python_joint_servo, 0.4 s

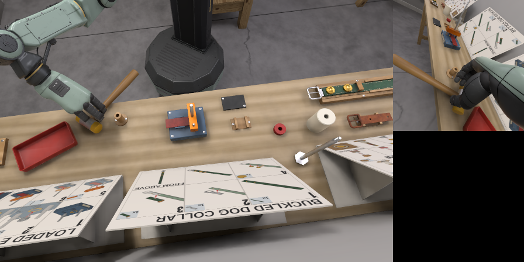R joints -4 60 50 38 -102 -73, 768 169 56, 0 0 -100, 4 100 0, 40, tips 19 27 149, 30 86 150, 8 86 150, -14 48 80. Torso joints 511. Base. Camera 866 622 708, -29 -18 -94, -50 87 -1
arm.servo_j([-0.064, 1.043, 0.879, 0.661, -1.789, -1.280])
arm.gripper.move(0.040)
arm.move_thumb(0.019, 0.027, 0.149)
arm.move_index(0.030, 0.086, 0.150)
arm.move_middle(0.008, 0.086, 0.150)
arm.move_ring(-0.014, 0.048, 0.080)
torso.move(0.511)
base.move(0.000, 0.000, 0.000)

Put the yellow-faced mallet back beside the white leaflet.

arm.servo_j([-0.064, 1.034, 0.862, 0.657, -1.768, -1.296])
arm.move_thumb(0.020, 0.027, 0.148)
arm.move_index(0.031, 0.086, 0.150)
